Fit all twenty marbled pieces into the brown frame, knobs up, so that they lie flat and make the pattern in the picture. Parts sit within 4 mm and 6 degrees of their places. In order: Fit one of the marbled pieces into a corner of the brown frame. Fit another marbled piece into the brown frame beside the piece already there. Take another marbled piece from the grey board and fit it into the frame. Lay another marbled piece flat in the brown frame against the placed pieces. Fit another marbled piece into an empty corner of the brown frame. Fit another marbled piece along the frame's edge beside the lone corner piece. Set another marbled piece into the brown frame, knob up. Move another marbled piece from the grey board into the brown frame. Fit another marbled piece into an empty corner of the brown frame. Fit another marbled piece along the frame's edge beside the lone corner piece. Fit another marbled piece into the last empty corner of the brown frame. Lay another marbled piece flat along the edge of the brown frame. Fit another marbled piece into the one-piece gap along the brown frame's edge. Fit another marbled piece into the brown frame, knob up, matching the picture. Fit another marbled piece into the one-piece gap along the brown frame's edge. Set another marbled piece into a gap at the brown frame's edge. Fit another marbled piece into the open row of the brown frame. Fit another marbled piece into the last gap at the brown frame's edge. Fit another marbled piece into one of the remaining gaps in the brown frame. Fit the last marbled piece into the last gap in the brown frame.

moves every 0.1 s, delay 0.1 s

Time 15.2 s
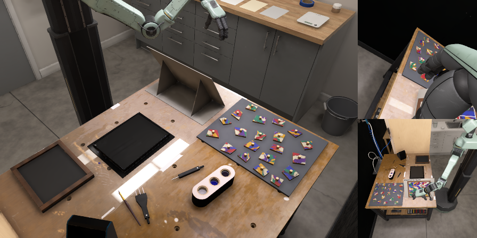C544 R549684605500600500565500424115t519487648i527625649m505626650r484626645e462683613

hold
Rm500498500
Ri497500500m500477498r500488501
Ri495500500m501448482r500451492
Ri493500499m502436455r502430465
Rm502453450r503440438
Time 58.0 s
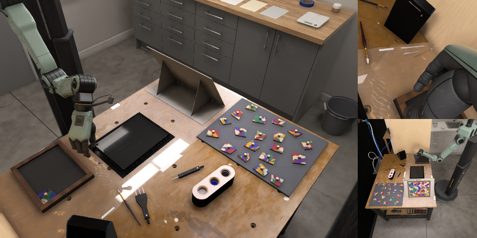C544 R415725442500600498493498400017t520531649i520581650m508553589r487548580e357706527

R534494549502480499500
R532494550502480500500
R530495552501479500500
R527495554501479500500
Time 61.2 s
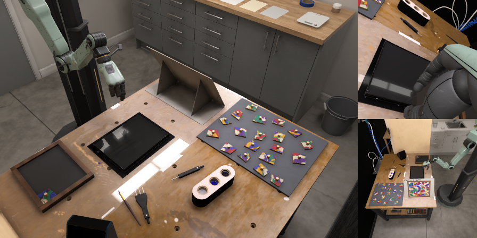C544 R429719517500600500550500413017t520531649i520581650m508553589r487548580e354713580

B455502460
B452502460
R500500500 B450502458
B449502456
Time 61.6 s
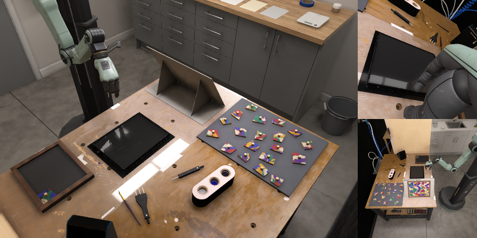C544 R422719524500600500538500408017t520531649i520581650m508553589r487548580e356713597

B447502455
B445502453
R500500500 B444503451
B443503449
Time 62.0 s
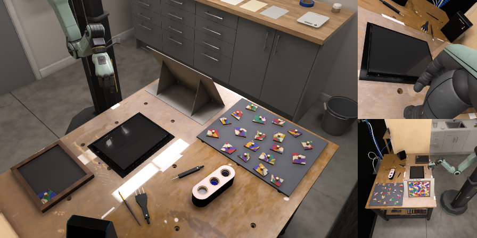C544 R416719533500600500524500403017t520531649i520581650m508553589r487548580e362713615

B441503450
B439503449
B438503447
B438503446
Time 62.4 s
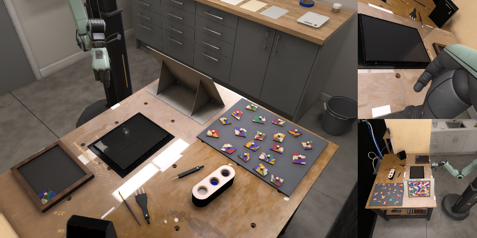C544 R411719545500600500508500400017t520531649i520581650m508553589r487548580e371713635

B437504445
B436504445
B435504446
B434504445
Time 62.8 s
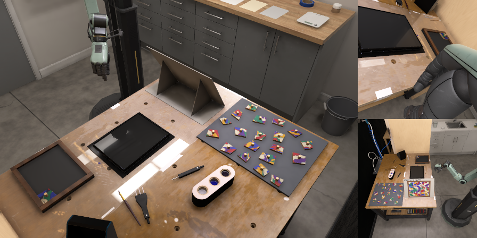C544 R407719558500600500490500401017t520531649i520581650m508553589r487548580e384713653

B434504444
B434504444
B433504443
B433504443
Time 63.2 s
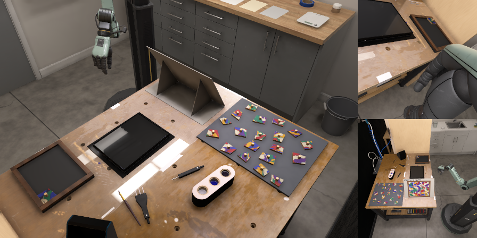C544 R406719572500600500472500404017t520531649i520581650m508553589r487548580e401713670

B433504443
B433504444
B434504444
B435504444
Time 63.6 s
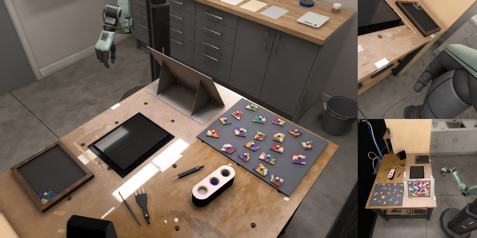C544 R408719586500600500455500411017t520531649i520581650m508553589r487548580e420713683

B435504445
B435504446
B436504447
B437504448
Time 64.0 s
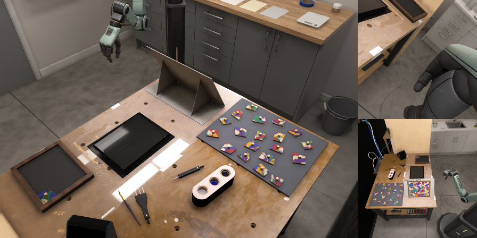C544 R412719599500600500440500420017t520531649i520581650m508553589r487548580e442713693

B438503449
B439503451
B440503451
B442503452
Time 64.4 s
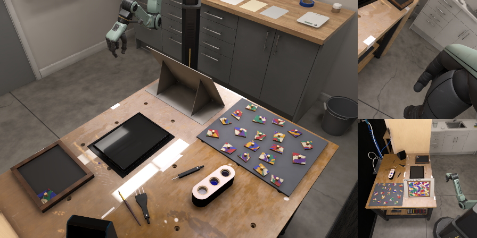C544 R418719610500600500427500431017t520531649i520581650m508553589r487548580e463713698

B443503453
B444503455
B446502457
B448502458
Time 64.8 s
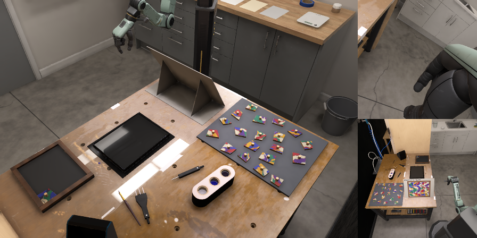C544 R425719620500600500418500443017t520531649i520581650m508553589r487548580e483713699

B450502458
B451502460
B453502463
B456501464
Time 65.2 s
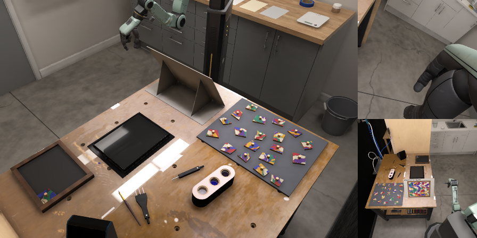C544 R432719627500600500411500455017t520531649i520581650m508553589r487548580e500713698

B458501466
B460501467
B462501468
R500500500 B464501470
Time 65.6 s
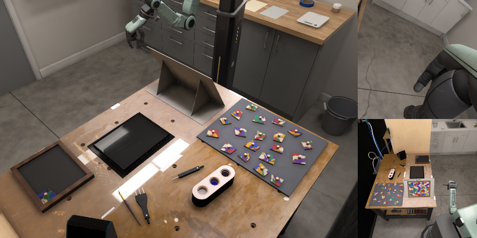C544 R439719632500600500406500465017t520531649i520581650m508553589r487548580e515713695

B467501473
B470501475
B472500477
B474500480
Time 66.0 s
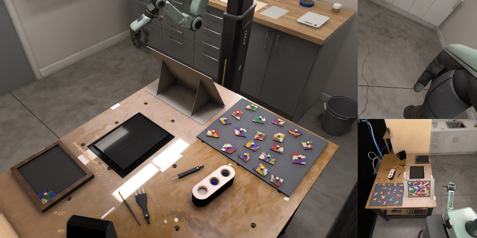C544 R445719635500600500404500473017t520531649i520581650m508553589r487548580e525713692

B477500481
B480500482
R500500499 B482500484
B485500486
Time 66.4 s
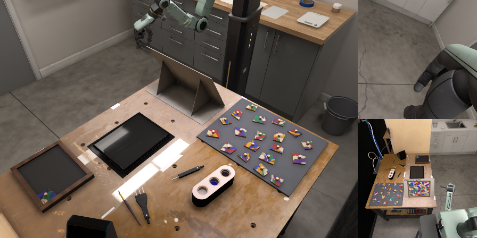C544 R449719637500600500402500478017t520531649i520581650m508553589r487548580e532713689

B488500488
B491500491
B494500493
B497500495
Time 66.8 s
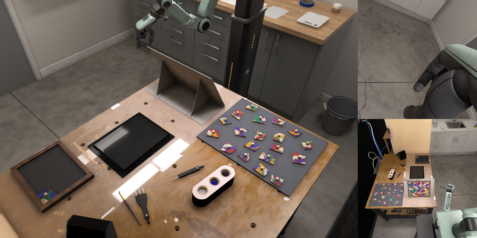C544 R451719637500600500402500481017t520531649i520581650m508553589r487548580e535713687

hold
hold
hold
hold
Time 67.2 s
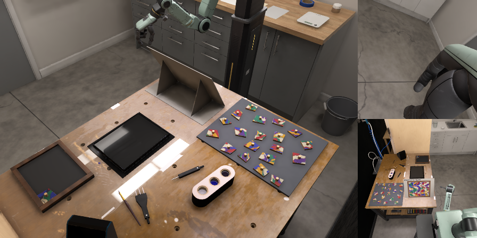C544 R451719638500600500402500481017t520531649i520581650m508553589r487548580e535713688

hold
R504492494500498500500
R509484486500496500500
R517482474500493500500
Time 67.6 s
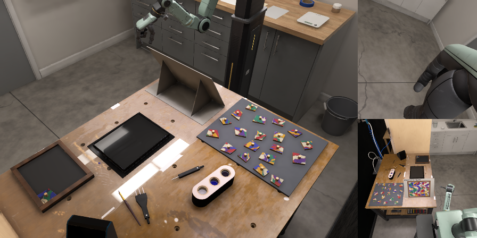C544 R453715635500600500402500478017t520531649i520581650m508553589r487548580e535712686

R525484463500489500500
R531487460500488500500
R531490462500488500500
R526493470500490499500
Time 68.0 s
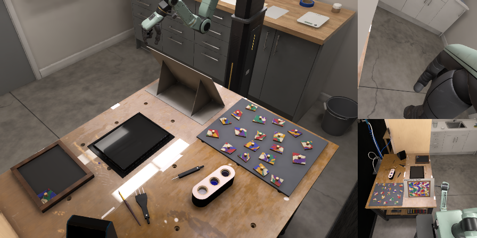C544 R465709618499600500408499462017t520531649i520581650m508553589r487548580e536711678

R519496479499493499500
R509498489499496499500
hold
R500500500
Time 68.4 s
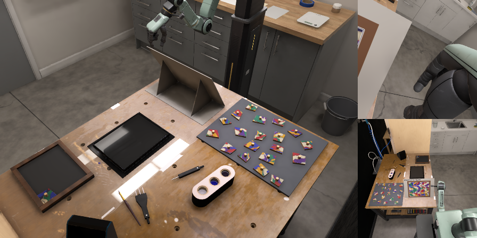C544 R470708612500600500410500456017t520531649i520581650m508553589r487548580e537710676

hold
B499500501
B493500506
B483500515
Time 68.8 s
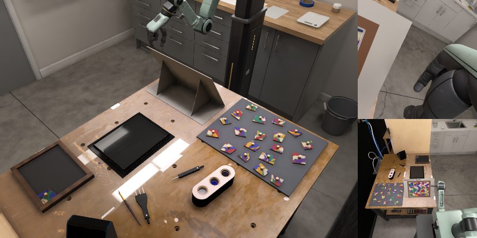C544 R471708611500600500411500455017t520531649i520581650m508553589r487548580e538710675

B471499525
B461499534
R504499497 B453498540
B448498545
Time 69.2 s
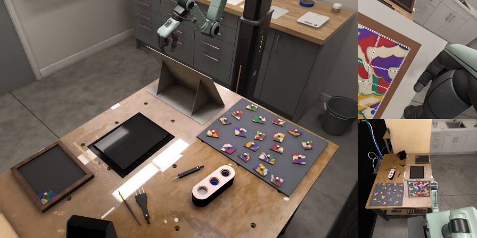C544 R494708590501600500415500447017t520531649i520581650m508553589r487548580e554710661

R501500500 B446498545
B447498544
B451498541
B457498536
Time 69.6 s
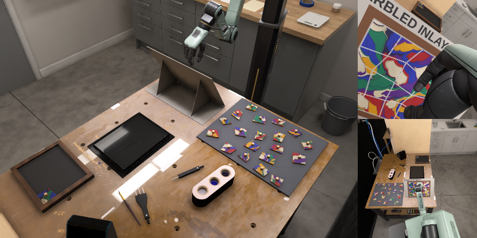C544 R530708566500600500424500436017t520531649i520581650m508553589r487548580e579710644

B466499528
B477499518
R496500503 B489499509
hold
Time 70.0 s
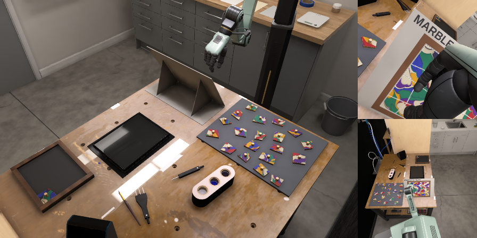C544 R547708556500600500428500431017t520531649i520581650m508553589r487548580e591710637

hold
hold
hold
hold
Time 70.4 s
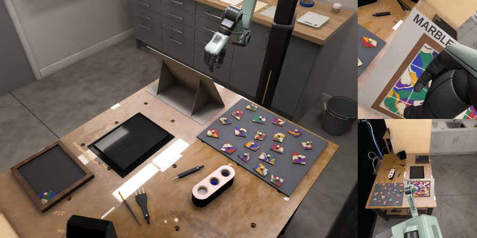C544 R546708557500600500428500431017t520531649i520581650m508553589r487548580e591710637

hold
hold
R507502488500497500500 B500500500
R517503474500493500500
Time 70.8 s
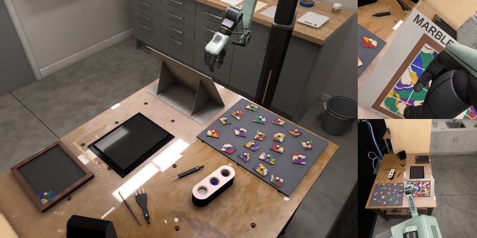C544 R547709555500600500429500430017t520531649i520581650m508553589r487548580e591710637

R528505461500490500500
R536508452500488500500
R540509450499487500500
R543510453499487500500
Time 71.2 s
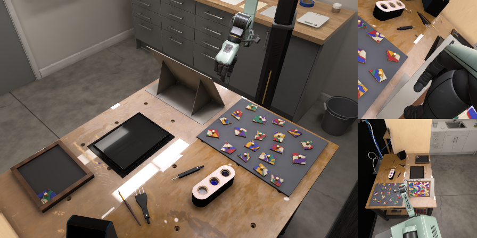C544 R562712535500600501443501418017t520531649i520581650m508553589r487548580e595706628

R546510455499487500500
R548510457499487500500
R550511459499487500500
R552512462498487500500
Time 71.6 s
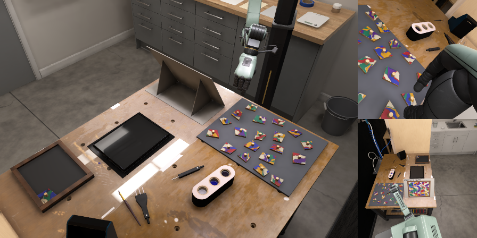C544 R583717515500600502460501408017t520531649i520581650m508553589r487548580e602700618

R553513465498488500500
R554514467499488499500
R556515469499488499500
R557517471498489500500
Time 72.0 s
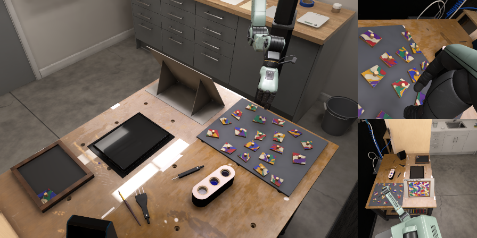C544 R607723500500600502478501403017t520531649i520581650m508553589r487548580e610694611

R557520474498489500500
R556522478499489499500
R550526483499491499500
R541529487498493500500
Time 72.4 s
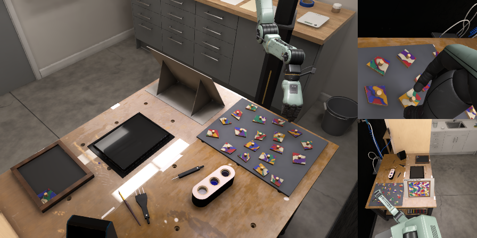C544 R632733490500600501493501400017t520531649i520581650m508553589r487548580e619687604

R525528492498495499500
R511524497
R502514500
R499505501499500500500
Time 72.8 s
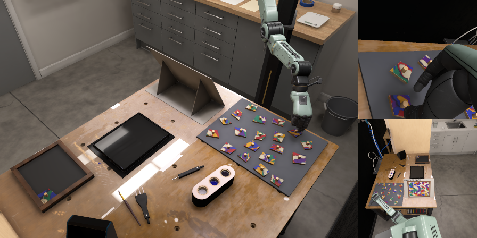C544 R639743487500600500498500400017t520531649i520581650m508553589r487548580e622685603

hold
R500500500
R500501500t500504500i500497500
R500506500t500507500i501494500
R500512500
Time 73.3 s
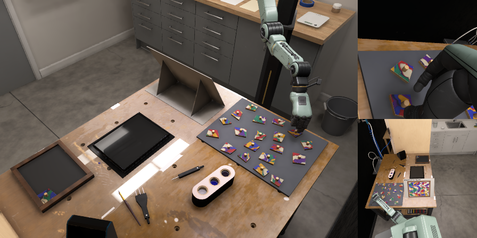C544 R639744487500600500498500400014t520533649i520580650m508553589r487548580e622685603

R500512500t500506500i501494500
R500511500t499505500i500494500
R500508500t499505500i500494500
R500504500t499505500i500494500
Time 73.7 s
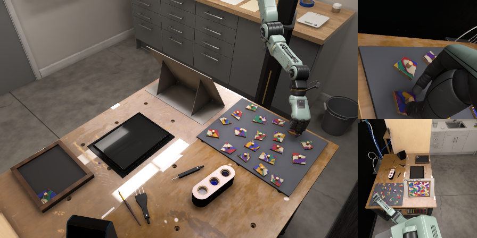C544 R639749487500600500498500400003t519540649i521572651m508553589r487548580e622685602

R500502501t500506500i501494500
Rt501503499i501497499
Rm500500498r500500499
Rr500500498
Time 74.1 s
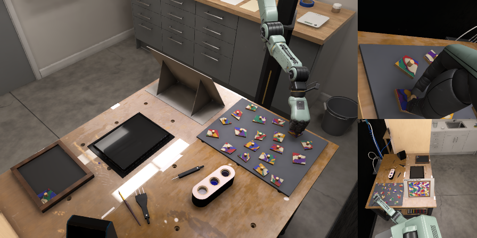C544 R639750487500600500498500400000t519543649i522570651m508553589r487548580e622685603

Rm500500497
R500499500
R500494500
R500488500
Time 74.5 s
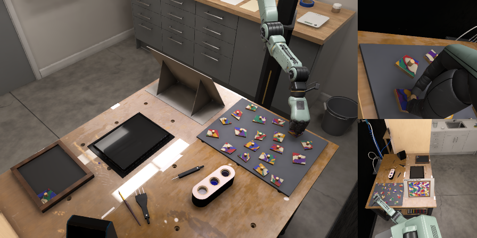C544 R639749487500600500498500400000t519543649i522570650m508553586r487548578e622685603

R500481500r500501499
R500477500
R500484500
hold
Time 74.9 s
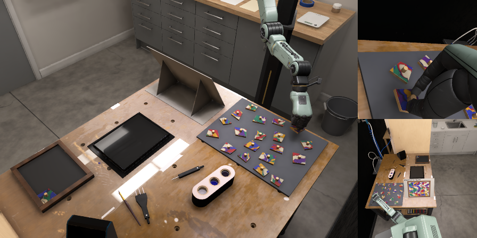C544 R639741487500600499498499400000t519543649i522570650m508553586r487549577e622685603

hold
R494494504500501500500
R485489510500502500500
R475488516500504500500
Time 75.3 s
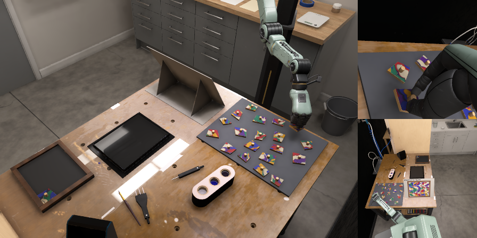C544 R636739489500600499496499400000t519542649i522570650m508553586r487549577e621688605

R466489522500506500500
R456488527500508500500
R449488531501509500500
R446488532501509500500
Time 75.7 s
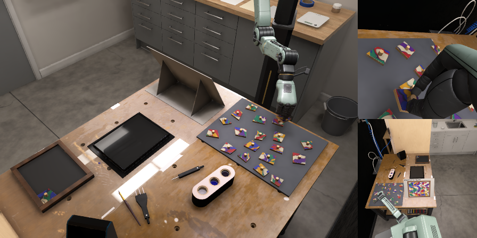C544 R617733501500600499485499401000t519542649i522570650m508553586r487549577e613698616

R446489533501509500500
R446490534502510500500
R446490533502510500500
R446490533501510501500
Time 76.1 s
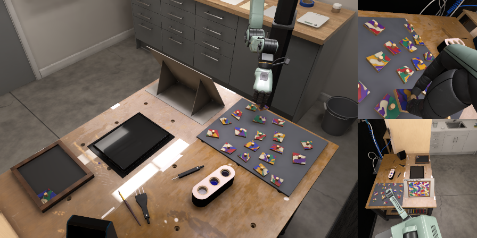C544 R593728516501600499471499404000t519542649i522570650m508553586r487549577e605705625

R447490535501510501500
R447490536501510500500
R447490536501510500500
R447491536501509501500
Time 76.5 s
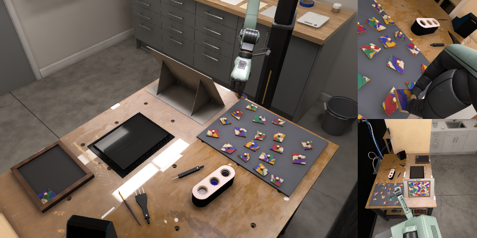C544 R570724532501600498456499410000t519542649i522570650m508553586r487549577e598710634

R448491537501509501500
R449491537501510500500
R449492538502511500500
R449492539501511501500
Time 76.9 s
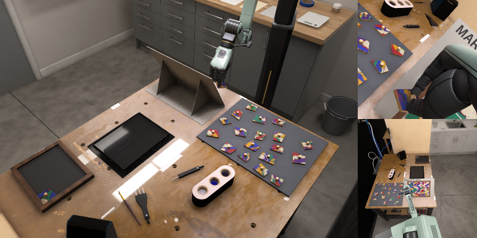C544 R547720549501600499443500418000t519542649i522570650m508553586r487549577e591711640

R450492540501510501500
R450492541501510500500
R450493540501511500500
R450494540501511500500
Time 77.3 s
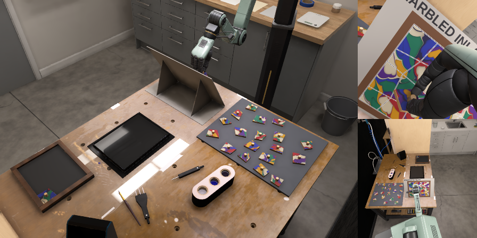C544 R525716567501600499431500428000t519542649i522570650m508553586r487549577e584712646

R450495541501510501500
R451496541501510501500
R451496541501511500500
R450497541500511500500
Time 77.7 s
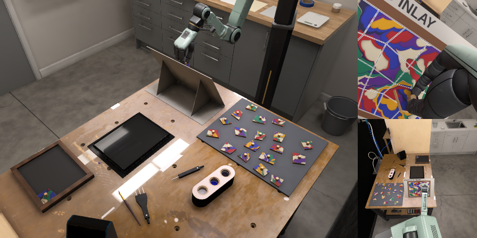C544 R503714585501600500420500440000t519542649i522570650m508553586r487549577e575710651

R450499540500510501500
R450501539501510501500
R449502537501510501500
R448504536501510501500
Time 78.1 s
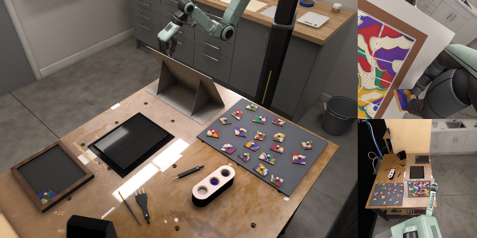C544 R480715603501600500412501453000t519542649i522570650m508553586r487549577e565707655

R447506534500510501500
R445508532500509501500
R444509529500509501500
R444511524500509501500
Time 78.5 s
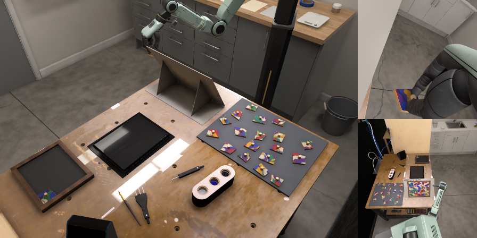C544 R456718617501600500406501466000t519543649i522570650m508553586r487549577e553701659

R445513519501508502500
R454512513501506502500
R467509507500505502500
R482505503
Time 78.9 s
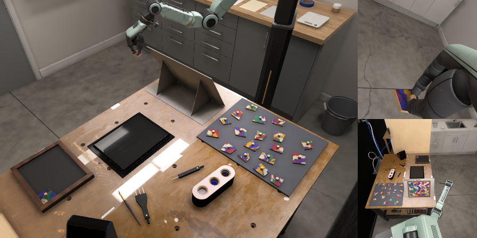C544 R436724624502600500403502475000t519543649i522570650m508553586r487549577e541692660

hold
hold
hold
hold
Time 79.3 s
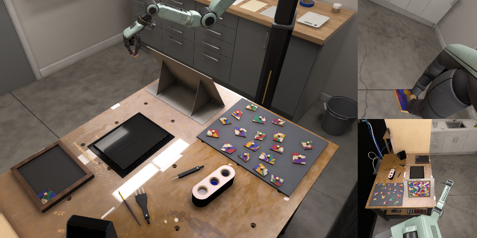C544 R434724624500600500403500476000t519543649i522570650m508553586r487549577e541691660

hold
hold
R500500499
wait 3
B505500496
